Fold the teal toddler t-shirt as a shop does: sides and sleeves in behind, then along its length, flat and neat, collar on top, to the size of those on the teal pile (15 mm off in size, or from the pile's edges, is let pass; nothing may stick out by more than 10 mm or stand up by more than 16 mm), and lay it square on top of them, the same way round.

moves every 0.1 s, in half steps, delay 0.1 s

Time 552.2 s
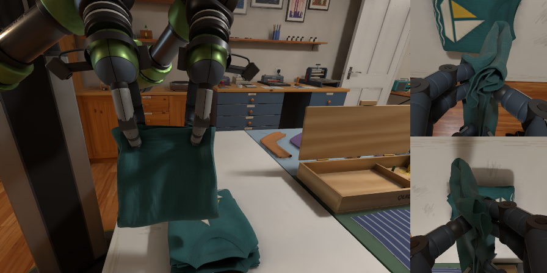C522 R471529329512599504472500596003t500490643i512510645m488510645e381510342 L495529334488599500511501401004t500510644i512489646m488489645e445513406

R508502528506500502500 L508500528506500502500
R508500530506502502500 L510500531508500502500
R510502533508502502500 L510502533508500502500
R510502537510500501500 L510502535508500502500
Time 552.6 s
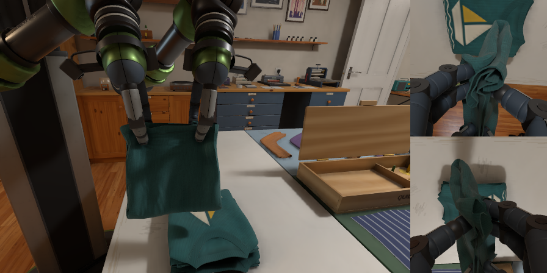C522 R473530334511599507472496596003t500490643i512510645m488510645e383510343 L497530339487599504512505401004t500510644i512489646m488489645e445513406

R512504539510500499500 L512502539510500501500
R510504541510500501500 L512504541510500501500
R512504541510502501500 L513504543510498501500
R513506543512500501500 L513506543510498501500
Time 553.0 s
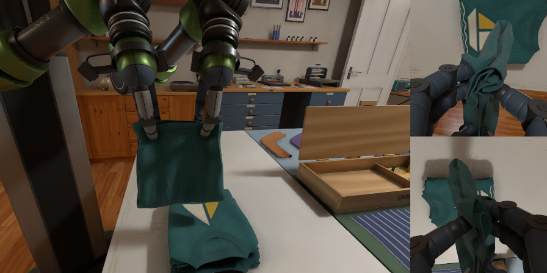C522 R475530341510599513473490596003t500490643i512510645m488510645e386509344 L499530346485599509512511401004t500510643i512489646m488489645e446513407

R515506545512500501500 L515506545512500501500
R513508545512500501500 L515508545512500503500
R513508545512502501500 L515508545512500503500
R513508545512502501500 L515508545512500501500
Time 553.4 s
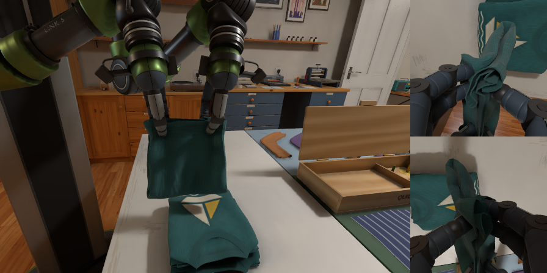C522 R478532349509598520473483595003t500490643i512510646m488510646e389508346 L502532354484597516512518402004t500510643i512489646m488489645e446513408

R513508545512502501500 L513508543512500501500
R513510543510500501500 L513510543510500501500
R510510539510500501500 L512510541510500501500t500491496
R510510537510500501500 L510510537510500501500
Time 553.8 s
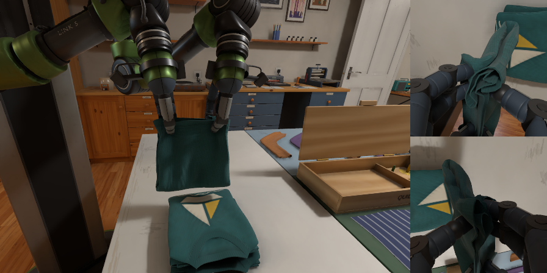C522 R481534357508596526474476594003t500490643i512510646m488510646e391506347 L505534362482596522512524404004t500509643i512489646m488489646e447513409

R510510535510500501500 L510510535510500501500
R510510533508500500500 L510508531508500502500
R508508530508500500500 L510508531508500502500
R506506526508502500500 L508506526506500502500
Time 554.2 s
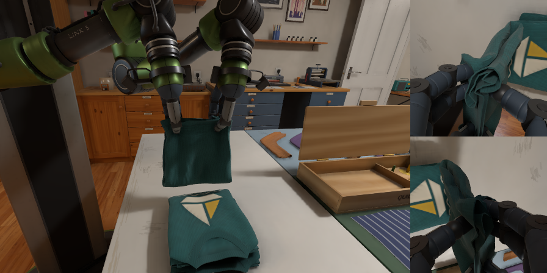C522 R483536364507595532474471592003t500490643i512510646m488510646e393505348 L507536368481594527512529405003t500509643i512488646m488489646e447513410

R505506522 L505506522506500502500
R503504514 L503504514504500500500
R500502508502500500500
hold
